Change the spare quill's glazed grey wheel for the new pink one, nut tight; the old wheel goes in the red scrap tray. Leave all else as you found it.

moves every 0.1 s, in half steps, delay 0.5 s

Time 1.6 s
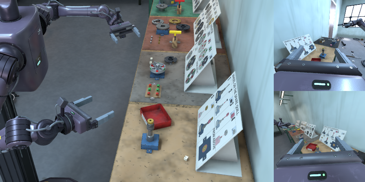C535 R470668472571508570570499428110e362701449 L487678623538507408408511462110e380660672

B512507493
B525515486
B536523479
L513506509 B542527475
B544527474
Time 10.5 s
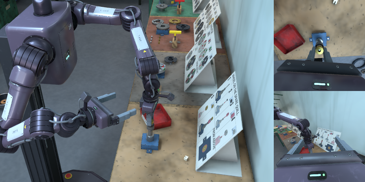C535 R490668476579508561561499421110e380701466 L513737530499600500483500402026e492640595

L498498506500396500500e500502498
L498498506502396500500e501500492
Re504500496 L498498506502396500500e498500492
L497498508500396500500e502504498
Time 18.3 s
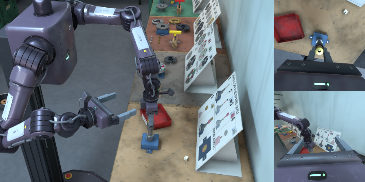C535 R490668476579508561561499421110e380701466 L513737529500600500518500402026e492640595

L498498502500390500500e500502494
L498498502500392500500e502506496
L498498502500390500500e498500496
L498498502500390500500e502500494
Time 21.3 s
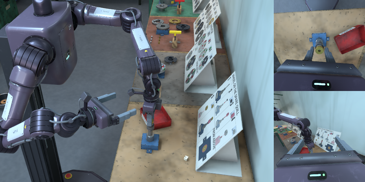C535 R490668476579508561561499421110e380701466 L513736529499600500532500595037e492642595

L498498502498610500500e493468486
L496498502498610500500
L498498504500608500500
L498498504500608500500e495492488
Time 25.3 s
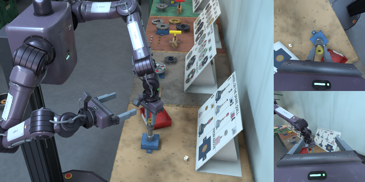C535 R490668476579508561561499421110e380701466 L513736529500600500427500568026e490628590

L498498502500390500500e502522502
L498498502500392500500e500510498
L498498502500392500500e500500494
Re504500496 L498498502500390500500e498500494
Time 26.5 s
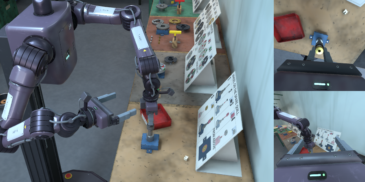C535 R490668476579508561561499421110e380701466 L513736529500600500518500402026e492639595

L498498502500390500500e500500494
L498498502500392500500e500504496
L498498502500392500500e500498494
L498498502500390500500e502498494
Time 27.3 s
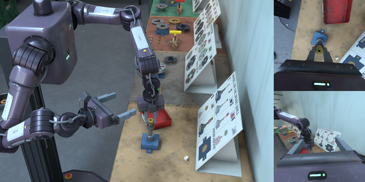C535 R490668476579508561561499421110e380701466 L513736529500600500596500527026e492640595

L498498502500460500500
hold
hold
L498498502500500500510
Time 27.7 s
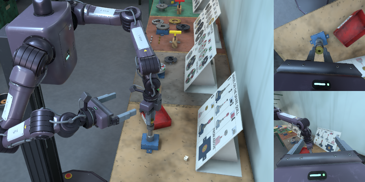C535 R490668476579508561561499421110e380701466 L513736529500600500544500590026e492641595

hold
hold
L498498502
L498498502500508500500
L498498502500546500500e497482490
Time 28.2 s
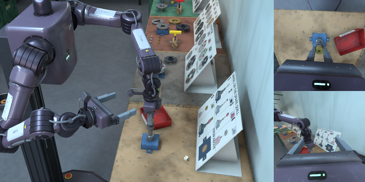C535 R490668476579508561561499421110e380701466 L513736529500600500517500599026e492644596

L496498502500588500500
L496498502500606500500
L498500504498608500500e497470490
L498498504498610500500
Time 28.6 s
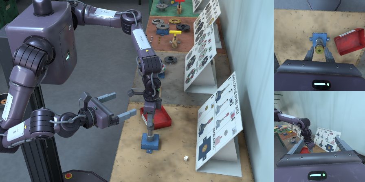C535 R490668476579508561561499421110e380701466 L514736529500600500518500598036e492644596

L498498502500610500500
L498498502500608500500
L498498502500608500500e491466481
L496498502498610500500
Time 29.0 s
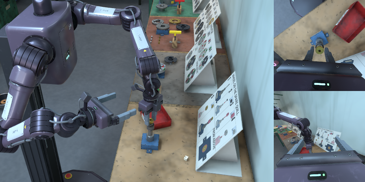C535 R490668476579508561561499421110e380701466 L513736529500600500574500568036e492640595

L498498502498610500500
L498498504500608500500e495488490
L498498504500608498500e498498492
L498498502498608500500e500504498
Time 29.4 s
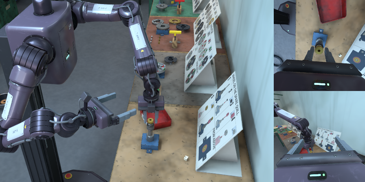C535 R490668476579508561561500421110e380701466 L514736529499600500600501491036e491633592

L498498502498610500500e500504498
L498498502500610500500e500504498
L498498502500608500500e500504496
L498500502498608500500e498498494
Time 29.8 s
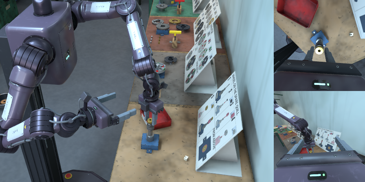C535 R490668476579508561561499421110e380701466 L513736529499600501560501420036e490627590

L498500504498610500500e500502498
L498498502500610500500e500506496
L498498502500608500500e500504498
L498498502500608500500e498498496
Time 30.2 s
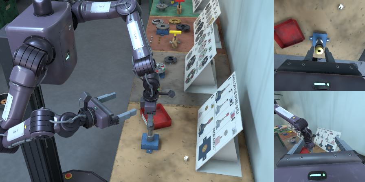C535 R490668476579508561561499421110e380701466 L513736529499600500480500402036e490627590

L498498502498608500500e500502498
L498498502498610500500e500504496
L498498504500610500500e500504498
L498498502500610500500e500504498
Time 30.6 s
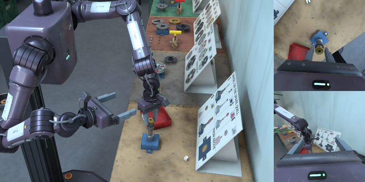C535 R490668476579508561561499421110e380701466 L514736529499600500414500449036e490627590

L498500502498610500500
L498500502500610500500
L496498502500602500500
L496496502500562500500
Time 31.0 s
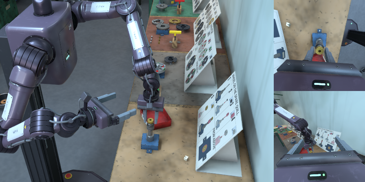C535 R490668476579508561561499421110e380701466 L514736529500600500404499529036e490627590

L498498504500520500500
hold
L498500504500500500463
hold
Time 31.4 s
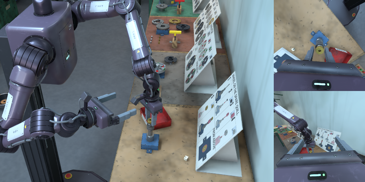C535 R490668476579508561561499421110e380701466 L514736529500600500457499590036e488624588

hold
hold
hold
hold
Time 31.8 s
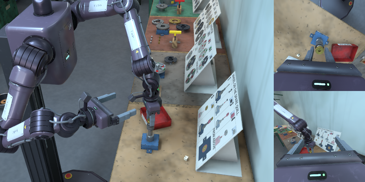C535 R490668476579508561561499421110e380701466 L514736529500600500474499597036e487622586

L498498500498492500500
L498498500498452500500
L498498500500412500500
L498498500500394498500
L498498500500390498500
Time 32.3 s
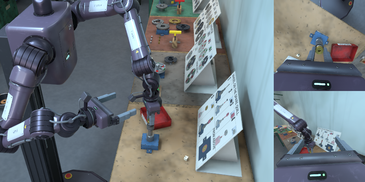C535 R490668476579508561561499421110e380701466 L514736530500600501474499597027e487622586

L498498500500390500500
L498498500498390500500
L498498500498390498500
L498498500500390500500
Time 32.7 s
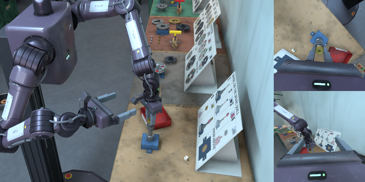C535 R490668476579508561561499421110e380701466 L514736530499600501443499582027e489625588

L498498500500390500500
L500498500500390498500e504524504
L500498500500390498500e502516500
L500498500500390498500e498506498
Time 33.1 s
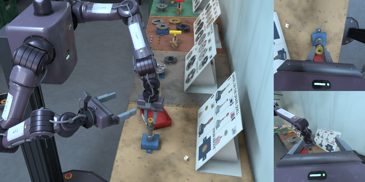C535 R490668476579508561561499421110e380701466 L513736530499600500401499513027e491632592

L500498500500390498500e502500496
L500498500500390498500e500500496
L500498502500390500500e502500496
Re502498496 L500498502500390500500e500502494
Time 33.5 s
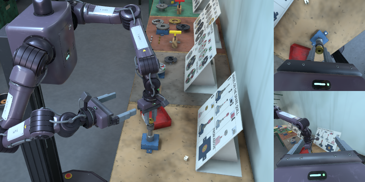C535 R490668476579508561561499421110e380701466 L513736530499600500424500435027e492638595

L500498502502390500500e498502492
L500498502502390500500e497496490
L500498502502390500500
L500498502502392500500e500504492
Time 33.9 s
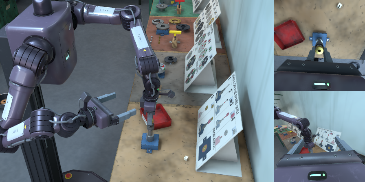C535 R490668476579508561561499421110e380701466 L513736529500600500497500400027e492639595

L500498502500392500500e500492494
L498498502500390500500e500500496
L498498502500390500500e500506498
L498498502500390500500e500496494
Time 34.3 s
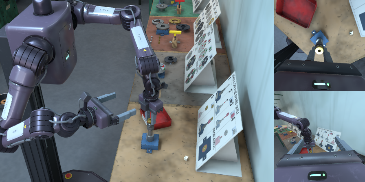C535 R490668476579508561561499421110e380701466 L513736529500600500572500431027e492639595

L498498502500390500500e500498494
L498498502500390500500e502502496
L498498502500390500500
L498498502500398500500
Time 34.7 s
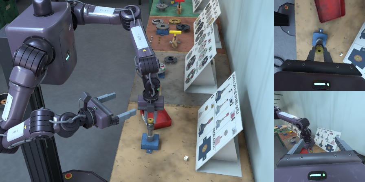C535 R490668476579508561561499421110e380701466 L513736529500600500600500507027e492639595

L498498502500438500500
L498498502500478500500
hold
hold
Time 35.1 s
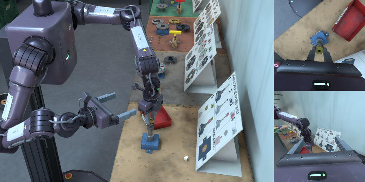C535 R490668476579508561561499421110e380701466 L514736529500600500562500579027e492639595

L498498502500500500510
hold
hold
hold
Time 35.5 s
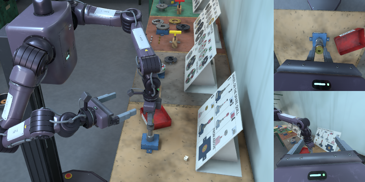C535 R490668476579508561561499421110e380701466 L514736529500600500517500599027e492643596

hold
hold
L496498502500508500500
L496498502500544500500e497482490
L498498502500582500500
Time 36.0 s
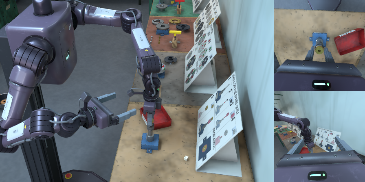C535 R490668476579508561561499421110e380701466 L514736529500600500517500599037e492643596

L498498502500598500500
L496498502500600500500
L498498504500602500500e495472486
L498498504500602500500
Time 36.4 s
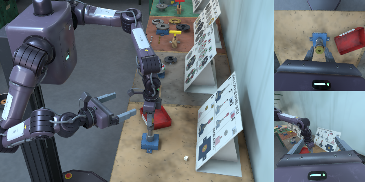C535 R490668476579508561561499421110e380701466 L513736529500600500524500597037e492643596

L498498502498602500500
L498498502498602500500e493470484
L498498504500602500500
L498498502500602500500
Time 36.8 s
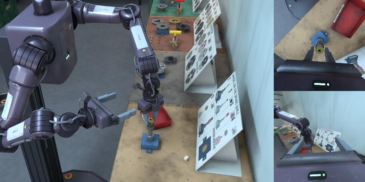C535 R490668476579508561561500421110e379701466 L513735529500600500583500556037e492637594

L498498502500600500500e493486486
L498498502500600500500e498498494
L498498502498600500500e500504498
L498498504498602500500e500502498
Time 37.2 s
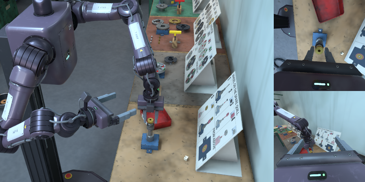C535 R490668476579508561561499421110e380701466 L514735529500600500598500481037e491631592

L498498504500602498500e498498494
L498498502500602498500e500504496
L496500502500602500500e500506496
L498500502500602500500e500504498
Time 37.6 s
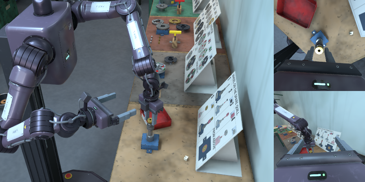C535 R490668476579508561561499421110e380701466 L513735529499600500557501418037e490627590

L498498502498602500500e500504496
L498498502498600500500e500502498
L498498504500602500500e500506496
L498498504500596500500e500506494
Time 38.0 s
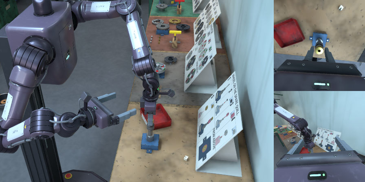C535 R490668476579508561561499421110e380701466 L513735529500600500483500401037e490627590

L498498502500558500500
L498498502500520500500
hold
L498500502500498500463
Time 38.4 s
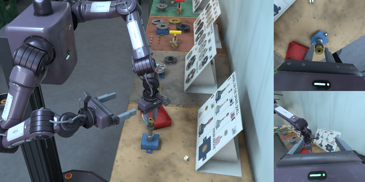C535 R490668476579508561561499421110e380701466 L513735529500600500419500441037e490627590

hold
hold
hold
hold
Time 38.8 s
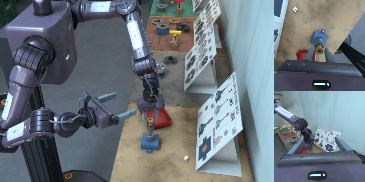C535 R490668476579508561561499421110e380701466 L513735529500600500403500475037e490626590

hold
L498498502498494500500
L498498502498458500500
L498498502500418500500
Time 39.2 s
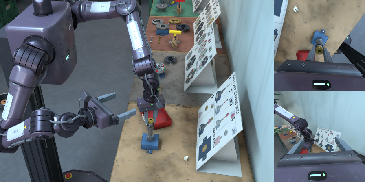C535 R490668476579508561561499421110e380701466 L513736529500600501404500474027e490627589

L498498502500400500500
L498498502500400500500
L498498502500400500500
L498496502500398500500
L498496502500398500500
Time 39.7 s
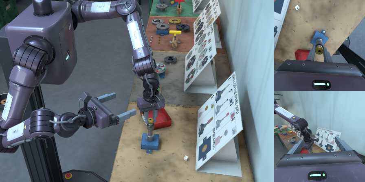C535 R490668476579508561561499421110e380701466 L513736529500600500408500461027e490628590

L498496502500398500500e502514500
Re504500496 L498496502500398500500e500506494
L498496502502398500500e497498490
L498496500502398500500e497502490
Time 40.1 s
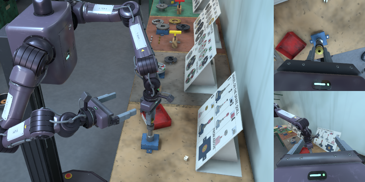C535 R490668476579508561561499421110e380701466 L514736529499600500461500408027e492635594

L498496500500398500500e500502496
L498496500500398500500e500498494
L498496500500398500500e500500494
L498496500500398500500e500498494
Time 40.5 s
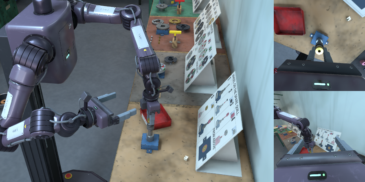C535 R490668476579508561561499421110e379701466 L514736530500600500537500407027e492639595

L498496500500400500500e502502496
L498496500500400500500e502502496
L498496500500398500500e502500496
L500496500500398500500e500500494
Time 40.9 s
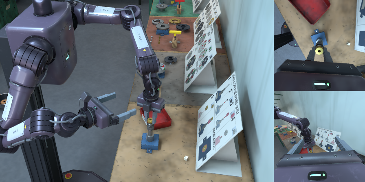C535 R490668476579508561561499421110e380701466 L513735530500600500591500459027e492639595

L498498500500398500500e500500494
L500498500500398500500
L500498502500406500500e500520502
L500492502498442498500
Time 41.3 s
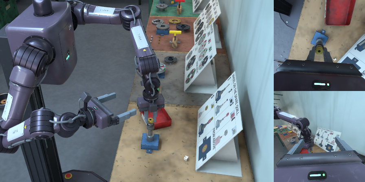C535 R490668476579508561561499421110e380701466 L513735530500600500594500535027e492639595

L500488502500480498500
L498490502
hold
hold
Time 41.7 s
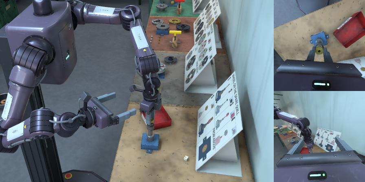C535 R490668476579508561561499421110e380701466 L513735529499600501542500591027e492640595

hold
hold
hold
hold
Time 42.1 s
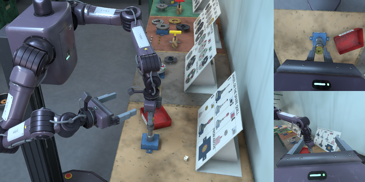C535 R490668476579508561561499421110e380701466 L514734529500600500517500599027e492641596

hold
L496498504
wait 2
L498498502
L498488502
L498472504
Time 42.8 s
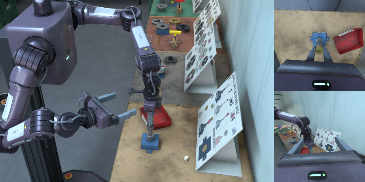C535 R490668476579508561561499421110e380701466 L514734529500600501517499598027e492641596

L501466524500500496500
L505474552499500488500
R501504510498500502460e496492492 L507484580499500482500e509480580
R507516522497500508460e485480483 L510492602499500478500e504480596
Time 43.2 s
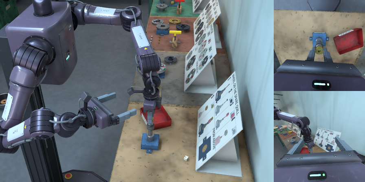C535 R490668476579508561561499421110e380701466 L514733530500600501517499598027e492641596

R516532535493500514460e488478475 L513498609501500476500e496484600
R529550544491502523500 L513500611501500476500e488492599
R537564550490504527460 L515498611501500476500e480492599
R541570554486506529463 L513498611501500476500e470490602
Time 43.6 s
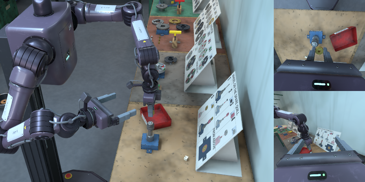C535 R490669476579508561561500421110e380701466 L515728537506600500518499598027e494637603

R542572560484508529500 L513498611500498474500e462494601
R538570564484510529500 L513498611500500474500e454500599
R532568568484514527500 L513496611500500474500e438500604
R526566570484516527500 L511496612500500474500e426510605
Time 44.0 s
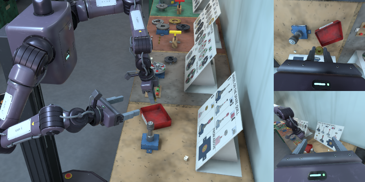C535 R495677484577521560561504421080e378698462 L518727561524597500517496598027e493634626

R521564575482516525500 L511496608501500476500e414512600
R517560575482516525500e591520508 L510496598501500478500e405518590
R515558577484518525500e600528532 L509496578499500482500e410528574
R511558577483518523500e601532552 L503498552499500488500e433526548
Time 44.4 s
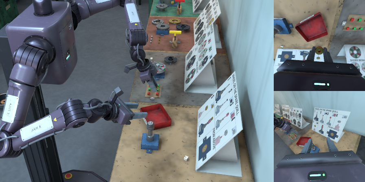C535 R505694497573544552554508416050e387696455 L522727585542591500516493598027e485632649

R508558572483518521500e592530564 L502498528501500492500
R508556562485516521500e579526571
R507546544489514517500e556518561
R503534522493508510500e532510538
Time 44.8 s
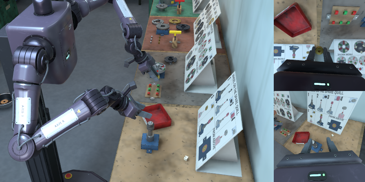C535 R510708513568564536542506409050e402698453 L525726607557582500514490598027e466635671

R500520506496504506500
hold
R496500498
hold
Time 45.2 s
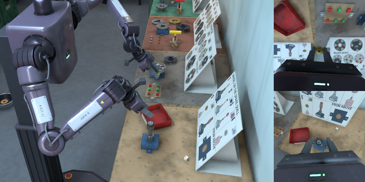C535 R513721529560578520529501404050e422704466 L525726613561579500514489598027e456638678

L498498500
hold
hold
R498498496
